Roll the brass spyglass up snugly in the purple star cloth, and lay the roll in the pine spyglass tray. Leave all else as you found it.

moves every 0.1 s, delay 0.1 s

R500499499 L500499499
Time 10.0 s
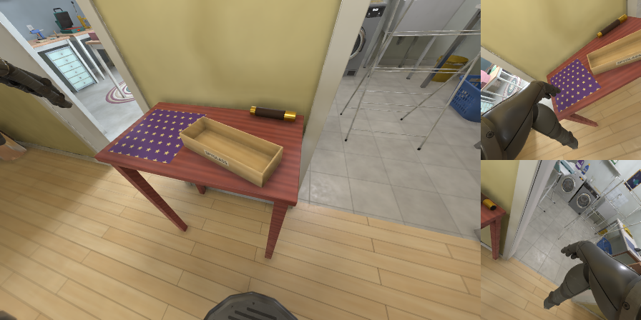C548 R615532306500600500526500597096t515488623i521606624m504606625r487607622l472604602e629533225 L402536314500600500474500403096t515512623i521394624m504394625r487393622l472396602e366549254 E515532

B500502500
B499508500
B498517499
B497527498
B496535498
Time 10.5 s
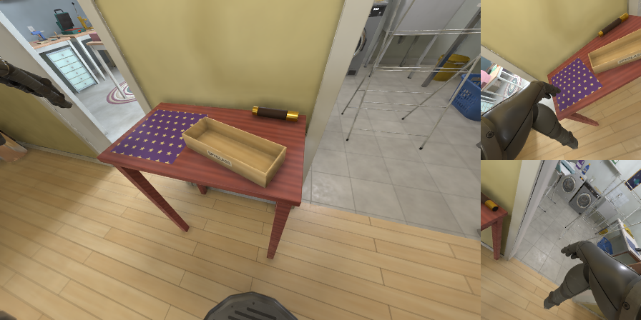C548 R615533306499600500526500597096t515488623i521606624m504606625r487607622l472604602e629533225 L402536314500600500474500403096t515512623i521394624m504394625r487393622l472396602e366549254 E515532

B496542498
B495549497
B494555497
B494560497
B494565497
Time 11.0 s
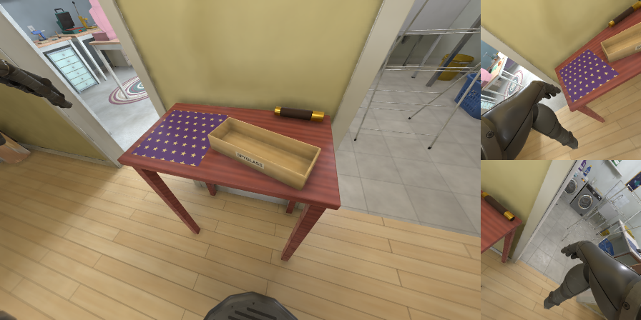C548 R615532306500600500526500597096t515488623i521606624m504606625r487607622l472604602e632533224 L402536314500600500474500403096t515512623i521394624m504394625r487393622l472396602e369549254 E515532

B493569496
B493570496
B493570496
B493571496
B493570496
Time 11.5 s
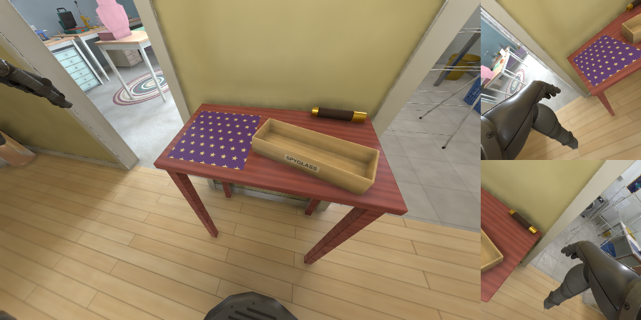C548 R615532306500600500526500597096t515488623i521606624m504606625r487607622l472604602e633533224 L402536314500600500474500403096t515512623i521394624m504394625r487393622l472396602e370549254 E515532

B493568496
B493566496
B493560496
B494555497
B495548497
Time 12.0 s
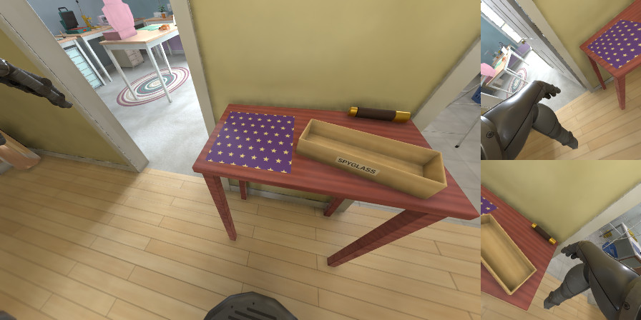C548 R615532306500600500526500597096t515488623i521606624m504606625r487607622l472604602e632533224 L402536314500600500474500403096t515512623i521394624m504394625r487393622l472396602e370549254 E515532

B496541498
B497534498
B497526499
B498518499
B499509499
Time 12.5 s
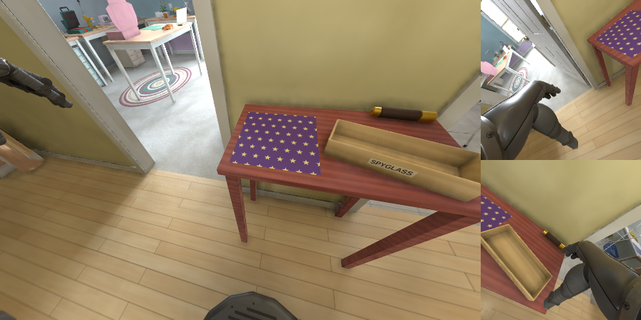C548 R615532306500600500526500597096t515488623i521606624m504606625r487607622l472604602e631533224 L402536314500600500474500403096t515512623i521394624m504394625r487393622l472396602e368549254 E515532

hold
hold
hold
hold
hold
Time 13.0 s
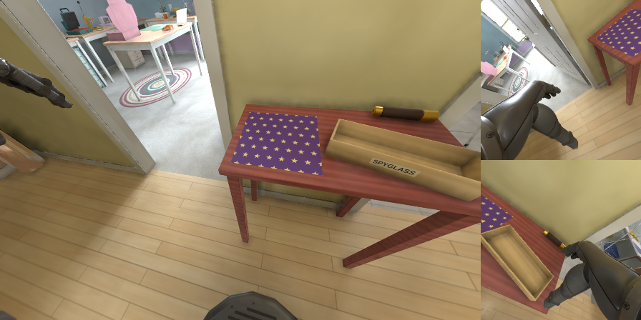C548 R615532306500600500526500597096t515488623i521606624m504606625r487607622l472604602e629533225 L402536314500600500474500403096t515512623i521394624m504394625r487393622l472396602e366549254 E515532

hold
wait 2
E496500
E476500
E447500
E419500
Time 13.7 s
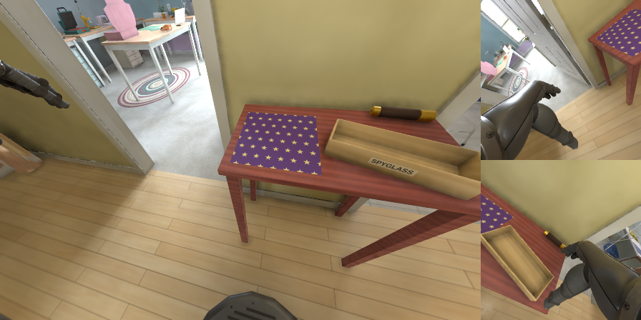C548 R613532308500600500524500597096t515488623i521606624m504606625r487607622l472604602e629533227 L400536312500600500476500403096t515512623i521394624m504394625r487393622l472396602e366549252 E514532

E408500
E420500
E449500
hold
hold
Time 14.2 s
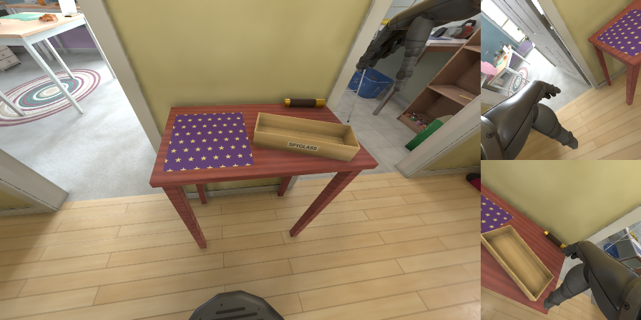C548 R576532344500600500486500599096t515488623i521606624m504606625r487607622l472604602e620532274 L376536269500600500513500401096t515512623i521394624m504394625r487393622l472396602e366549200 E492532

hold
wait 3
Lt501500500i500499500
Lt524485503i501491496m500495499r500499500
Lt552455494i502480490m500483497r499490497l499497498
Lt557427475i505465476m500470490r498479491l496495496
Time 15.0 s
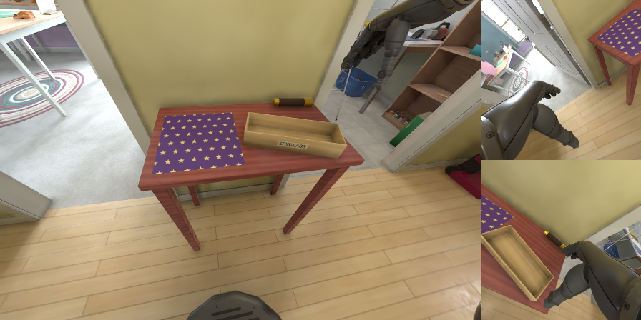C548 R572532346500600500483500599096t515488623i521606624m504606625r487607622l472604602e618532278 L375536265500600500516500401096t522509624i521393624m504393625r487393622l472396602e367549196 E490532

Lt527413457i505469475m500464481r496475486l491488490
Lt492428459i503484484m500473482r496475482l489482483
Li501495494r497485487
Lt483483491m501494495r499491490l496493492
Lt490494498m501497497l499497496
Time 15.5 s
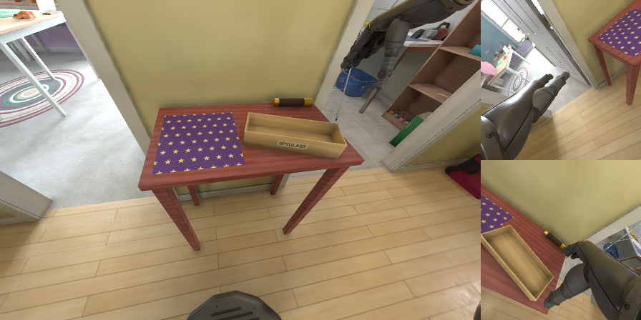C548 R572532346500600500483500599096t515488623i521606624m504606625r487607622l472604602e618532278 L375536266500600500516500401034t566403578i526358598m504349605r483359602l461380589e367549196 E490532

Lt494497499
L501500499t497498499m500498498
L501502501500499499500m500498498
L501504502500499497500m500498497
L501507504500499496500t501500499m500498497
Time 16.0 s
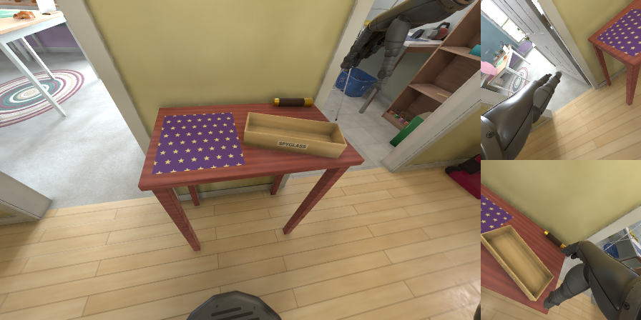C548 R572532346500600500483500599096t515488623i521606624m504606625r487607622l472604602e618532278 L375536266501600500517500401030t556396575i526357597m505347603r483355597l461379588e367549196 E490532

L502510506501498494500m500499499
L503512508501497493500t499500500m500501500e500512506
L505514511500497492500t499500500e499515510
L508515513500498492500e500515511
L510517516500498491500e500516512
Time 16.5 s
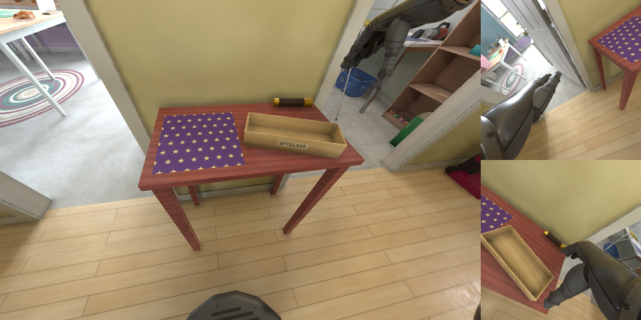C548 R572531346500600500483500599096t515488623i521606624m504606625r487607622l472604602e618532278 L376542269511599500520498402029t555396574i526357597m505347602r483355597l461379587e367554198 E490532

L513516518500498490500e501516515
L518520522499499489500e501519521
L522516526500500490500e501515520
L528517528499500490500e502516525
L532514530499501490500e503513528
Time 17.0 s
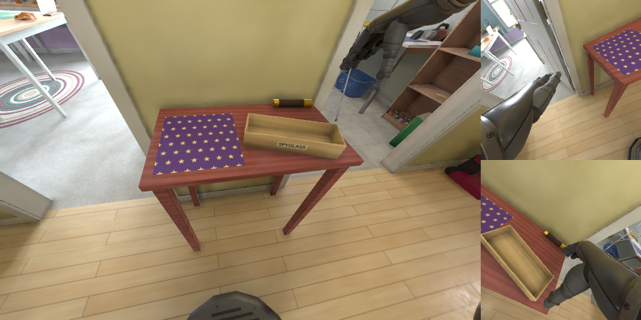C548 R572532346500600500483500599096t515488623i521606624m504606625r487607622l472604602e618533278 L384551280528596500522493403029t555396574i526357597m505347602r483355597l461378587e367563207 E490532

L538511531499502491500e505511534
L543510531498503492500e506509536
L548507531498504493500l499498497e508504538
L553504530498504494500e509499539
L556502527497504496500e510495540
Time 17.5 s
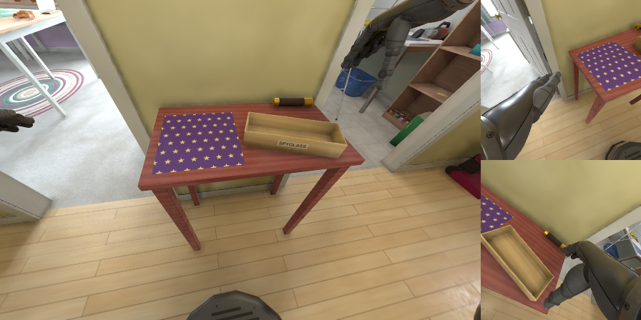C548 R572532346500600500483500599096t515488623i521606624m504606625r487607622l472604602e618532277 L405557296542591495516487402029t555396574i526357597m505347602r483355597l460378587e370567223 E490532

L558501523497505499500e511490540
L559499520498505501500e513485540
L559499516498504502500e515481538
L556499513498504504500e516477536
L554499509499504506500e517473533
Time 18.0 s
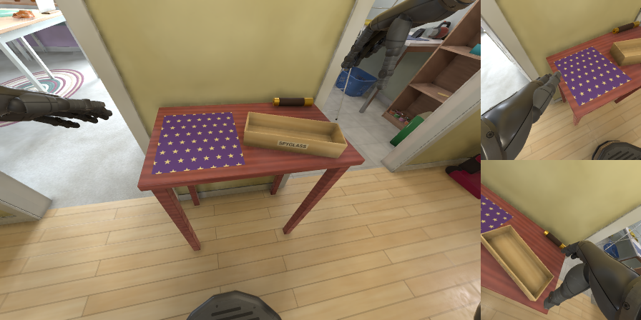C548 R572532346500600500483500599096t515488623i521606624m504606625r487607622l472604602e618532277 L434558307542590486508481402029t555396574i526357597m505347602r483355597l460379587e376561243 E490532

L551501506499503507500e518471530
L546502503499501508500e518469526
L540504501500501509500e518468522
L534505500501500509500e518468518
L529505499501499510500e517469515
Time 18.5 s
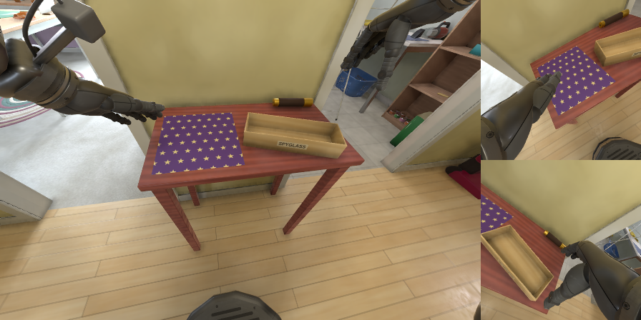C548 R572532346500600500483500599096t515488623i521606624m504606625r487607622l472604602e618532277 L458559310529594482506480402029t555396574i526357597m505347602r483355597l460379587e385546258 E490532

L523506499502499510500e518468512
L519506499502498510500e516470509
L513505499502498509500e515473506
L510505499502498508500e514477505
L506504499502498507500e512480503
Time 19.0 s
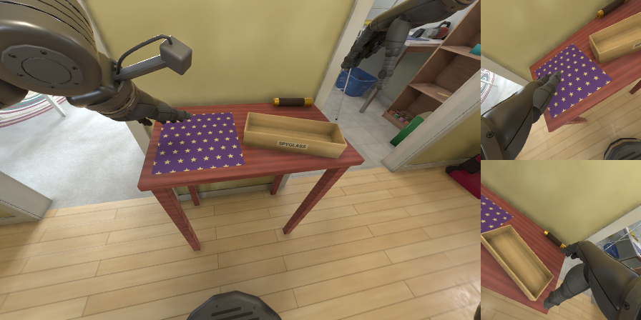C548 R572532346500600500483500599096t515488623i521606624m504606625r487607622l472604602e618532277 L469563310513598485512484402029t555396574i526357597m505347602r483355597l460378587e393530264 E490532

L504504499502498506500e511482502
L502503500502498505500e509485500
L501502499502498504500
L500501499
Le503496500
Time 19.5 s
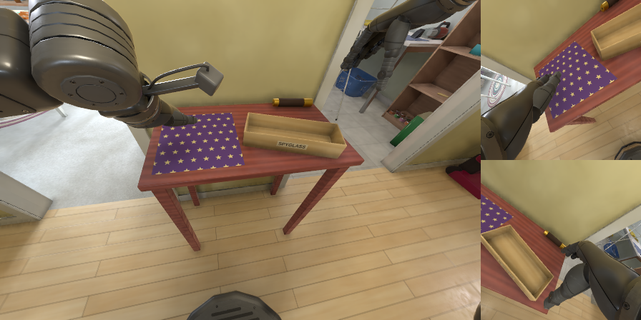C548 R572532346500600500483500599096t515488623i521606624m504606625r487607622l472604602e618533277 L471566311503599489517488402029t555396574i526357597m505347602r483355597l460378587e398522265 E490532

L499499499500500501500
L499498499
hold
hold
hold
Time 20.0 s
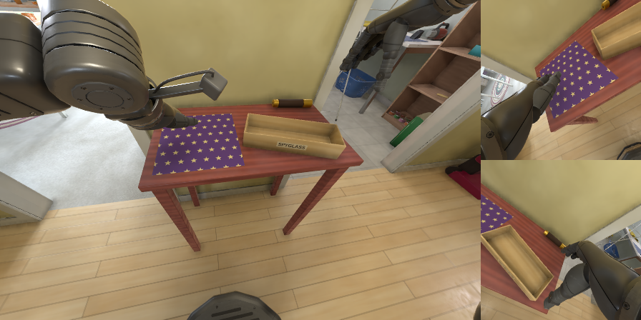C548 R572533346500600500483500599096t515488623i521606624m504606625r487607622l472604602e618533277 L471566311501599489517489402029t555396574i526357597m505347602r483355597l460378587e399521265 E490532

hold
L499498498
L499498497
L499498498
hold
hold
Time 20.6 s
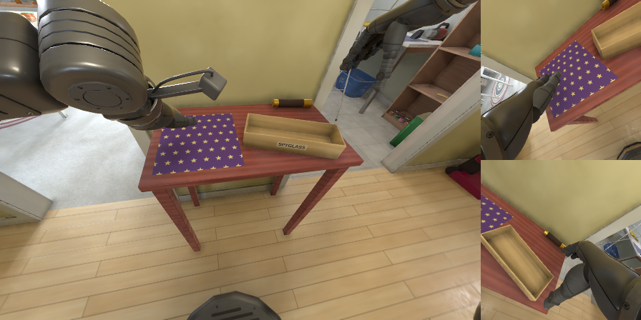C548 R572533346500600500483500599096t515488623i521606624m504606625r487607622l472604602e618533277 L471566311502599489517489402029t555396574i526357597m505347602r483355597l460378587e399521265 E490532

hold
R498501503501500500500t500505501i500495501m500495500r500495500l500497502 L502503498
R497504510502500500500t500510501i500490501m500489500r500489500l500492504 L505509496
R496510521504501500500t500511501i500488501m500488500r500488500l500491504 L510519494l500499499
R494515530505502501500t500513500i500488500m500488500r500488500l501492504 L514527492
R492520538507502501500t500512500i500489500m500488500r500488500l501494503 L517534490500500499500l500499498
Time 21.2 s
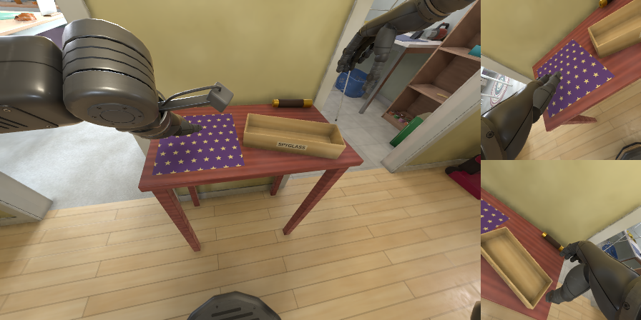C548 R571536353500600504484496599080t515499624i521594626m504595625r488595622l472596606e617534279 L474571310502599489517489402029t555396574i526357597m505347602r483355597l460378586e400522266 E490532

R492522543508502501500t500512500i500489500m500488500r500488500l500490502 L516535490l500498497
R491523545508502500500t500511500i500490500m500489500r500489500l500491501 L511533489l500499498e509513511
R492522544508502501500t500509500i500497500m500499500r500496500l500493500 L505527490e504508506
R491522544509502501500t500499500i500499500m500499500r500499500l500499500 L501520493e502508504
R492521544509502501500t500501500i500498500m500497500r500498500l500496500 L499512497
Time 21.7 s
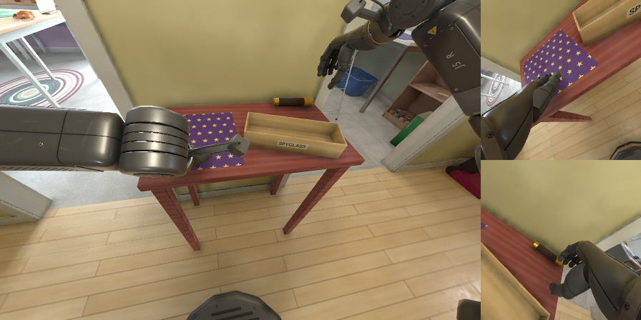C548 R567547375498599515488484598050t515516624i521580626m504581625r488580622l473583609e612538285 L479587305502599489517489402029t555396574i526357597m505347602r483355597l460378587e404527271 E490532

R492523545509502501500t501509499i500493499m500495499 L499506498l500498498
R492524545509502501500t500501500i500498500m500498500l500498500
R492525543509502501500t500506500i500496500m500498500l500499500 Ll499498497
R492525538508502500500t499497500i500502500m500500501
R494527529505502500500
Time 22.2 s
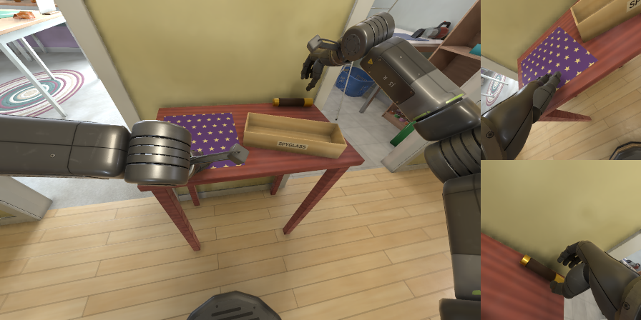C548 R564559398497596529491471595041t515520624i521575625m504577625r488578622l473580609e603544293 L479590304502599489517489402029t555396574i526357597m505347602r483355597l460377586e404529272 E490532

R496529520 Ll500499499
R499524511t500498500 Ll500498498
R499515505 Ll500499498
R499507501 Ll500498498
hold
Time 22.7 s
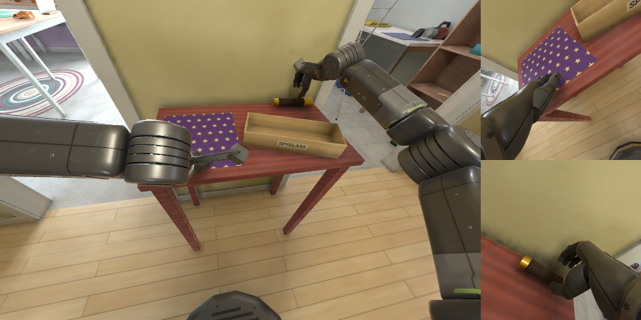C548 R563571406498595532492468594046t515516624i521577625m504578626r488578622l473580609e597550297 L479589304502599489517489402029t555396574i526357597m505347602r483355597l460378586e404529272 E490532

R499499499 Ll500499499
Ll500499498
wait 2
Ll499499499
R499496498 Ll499498498
R498496497
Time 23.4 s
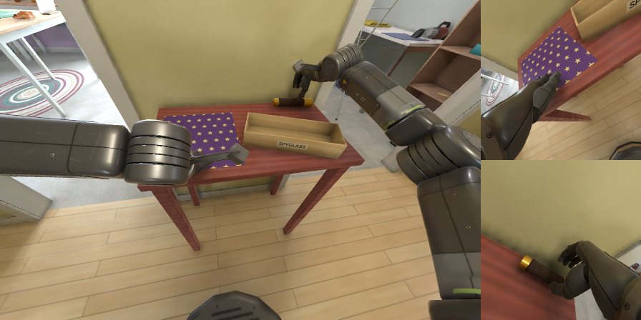C548 R563572406498595532493468594046t515516624i521577625m504578626r488578622l473580609e597550297 L479590304502599489517489402029t555396574i526357597m505347602r483355597l460377586e404529272 E490532

Ll500498498
hold
hold
R500498499 L499500499
L499502499l500501501
L500504499
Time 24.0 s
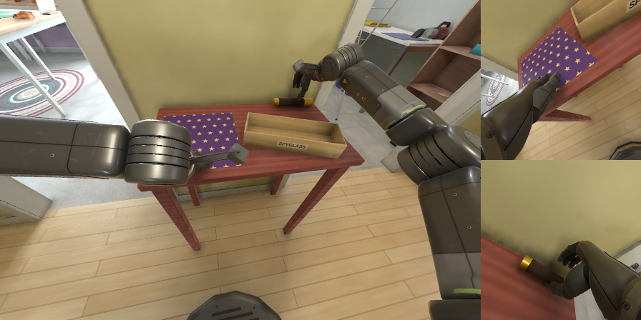C548 R562571406498595532493468594046t515516624i521577625m504578626r488578622l473580609e597550297 L479590304502599489517489402029t555396574i526357597m505347602r483355597l460375583e404529272 E490532

L500504499l500501501
L499504499
L499504499
L499505499
L499499499
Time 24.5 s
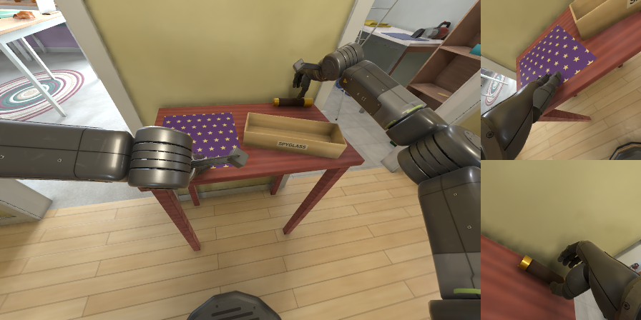C548 R562571406498595532493468594046t515516624i521577625m504578626r488578622l473580609e597550297 L479592304502599489517489402030t555396574i526357597m505347601r483355597l460377585e404531272 E490532

Lm500501502
Lm499502503
Lm500500501
hold
hold
Lm500501502
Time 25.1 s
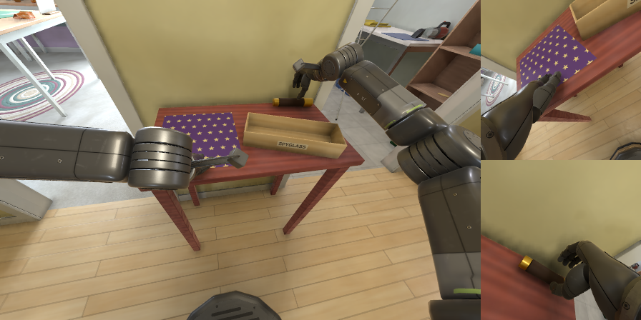C548 R562571406498595532493468594046t515516624i521577625m504578626r488578622l473580609e597550297 L479592305502599489517489402030t555396574i526357597m505346601r483355597l460377585e404531273 E490532

hold
L500500499
L500501496m499502502
L500501491
L500500484
L500500479m500503503
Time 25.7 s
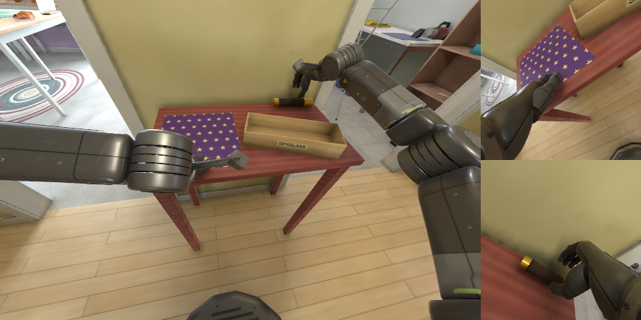C548 R562571406498595532493468594046t515516624i521577625m504578626r488578622l473580609e597550297 L479592303502599490517490402030t555396574i526357597m504345600r483355597l460377585e404531273 E490532

L500500476
L500500475m500504503
L500500478
L500500484m500504504
L500500490
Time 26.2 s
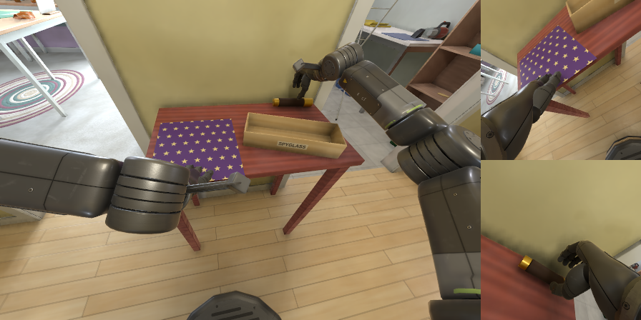C548 R562571406498595532493468594046t515516624i521577625m504578626r488578622l473580609e597550297 L480592293502599490517490402030t555396574i526357597m504346601r483355597l460377585e404530272 E490532

L500500495499500500500m500504505
hold
Lm501504505
hold
R499500499 L500499499
R499505501 L502496500
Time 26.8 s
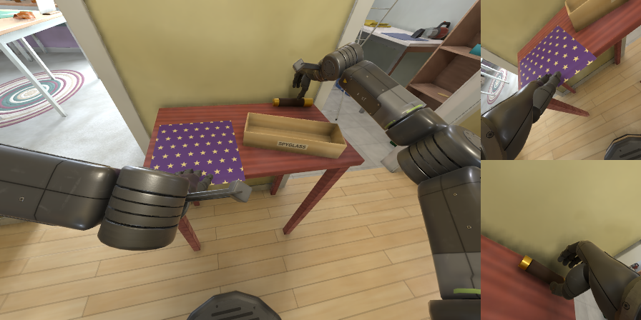C548 R562571406498595532493468594046t515516624i521577625m504578626r488578622l473580609e597550297 L480592290502600490517490402030t555396574i526357597m504346601r483355597l460377585e405530273 E490532

R499512503 L503491501500500500500
R499521506 L504485503
R499525507 L502481505502501500500m500499499
R499523507 L497482507503502501500m500497497
R498518505 L491485508504503501500
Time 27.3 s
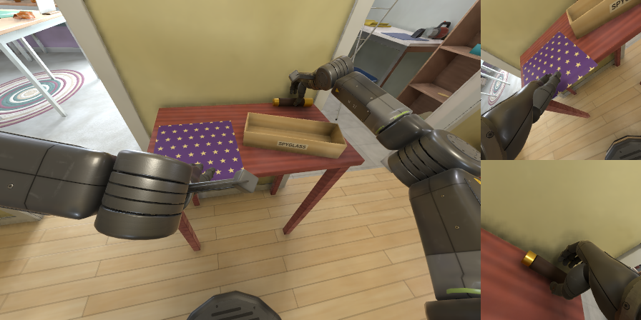C548 R562580409498595532493468594046t515516624i521577625m504578626r488578622l473580609e595553298 L481586292501600492517491402028t555396574i526357597m505349605r483355597l460377585e406527272 E490532

R498513504 L490488507504502500500
R499510502 L492491504503502500500
R499505501 L496495502
L498498500
hold
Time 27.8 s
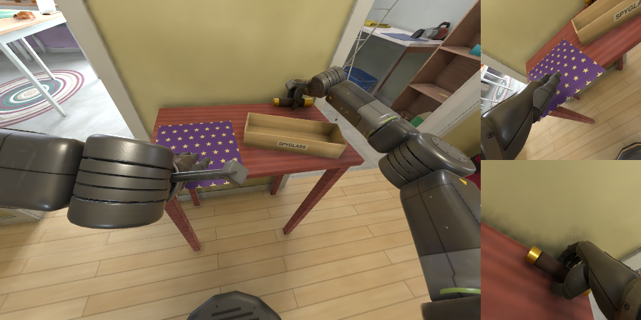C548 R562586411498595532493468594046t515516624i521577625m504578626r488578622l473580609e592556299 L478582295500600496513496401029t555396574i526357597m505347602r483355597l460377585e402526269 E490532

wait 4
L500499500
hold
hold
hold
Rt501504500i500497500m500495499r500496500l500495500 L495499502502501500500
Rt500505500i500496500m500494499r500495500l500494500 L489499506504502500500
Ri500495500m500494499r500495500l500494500 L480499512506504500500e479504484
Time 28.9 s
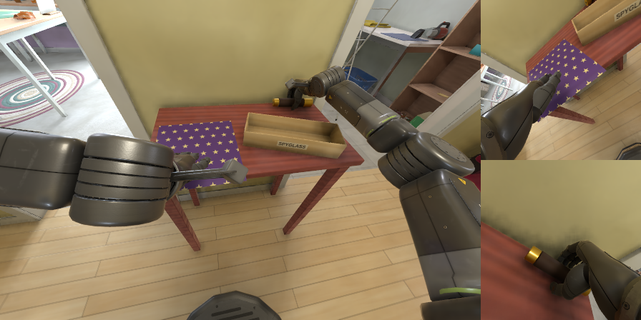C548 R562586411498595532493468594045t515517624i521577625m504576626r488577622l472578609e592556299 L477582296500600497513497401029t555396574i526357597m505347602r483355597l460377585e401526269 E490532

Rt500504500i500496500m500501500r500495500l500494500 L474499515508505500500
Rt500503500i500496500r500495500l500495500 L470498516510506501500
Rt500498500i500496500r500498500l500495500 L469499515510507501500
Rt501508499m500497500r500498499l500499500 L467500513510507500500
Rt502518496i500493498m500493499r500497499l500501500 L467501511509507500500
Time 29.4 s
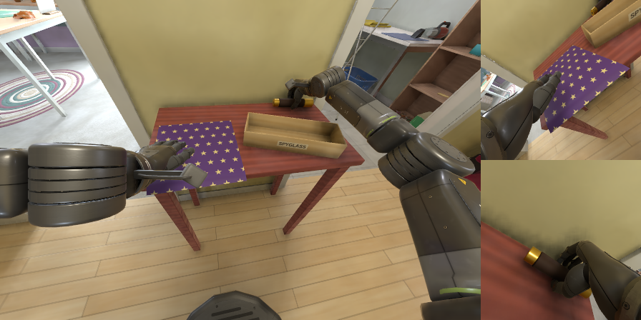C548 R562586411498595532492468594038t515521624i521571625m504575625r488571622l472569609e592556299 L465582304500599511504511401029t555396574i526357597m505347602r483355597l460377585e388530258 E490532

Rt502526493i500489497m500492498 L466502508508507499500
R500498499i500488497 L465503506507508499500
R500492498t502524493i499486497m500493498r500496499l500499500 L464504503507509499500e474518451
R500484498 L465503502507509499500e480516452
R500470497t501524493 L465503502507508499500e483514452
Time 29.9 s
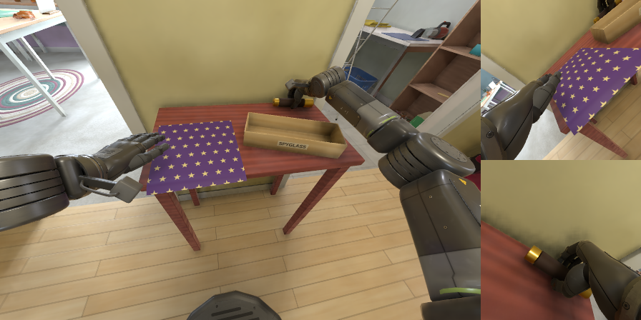C548 R562586411498595532492468594033t516524624i521571625m504572625r487571622l472569609e593556299 L448584309503597524490524403029t555396574i526357597m505347602r483355597l460377585e373540237 E490532

R499458495 L464503501507508499500
R492452489500499500500 L465504501507508499500
R483455482499499500500 L466504502506508499500
R472469473497498500500 L472503502505506499500
R464485466496498499500t499521494 L480501501504504499500
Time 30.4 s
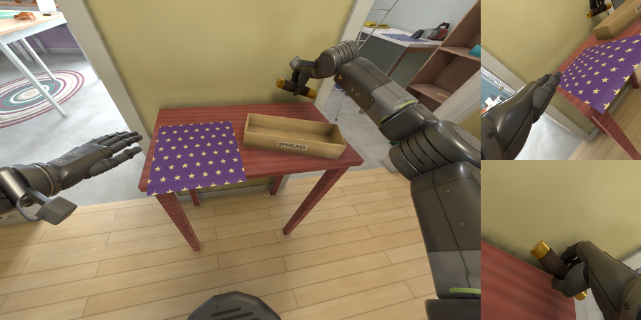C548 R559568408497595532492468594030t516525624i520570625m504571625r487570621l472569609e593548299 L431586311509594534477535409029t555396574i526357597m505347602r483355597l460377585e367548214 E490532

R460496463495498499500 L491501500
R459498462495498499500
R459500463495498500500
R458500462496497500500
R459499462496497499500
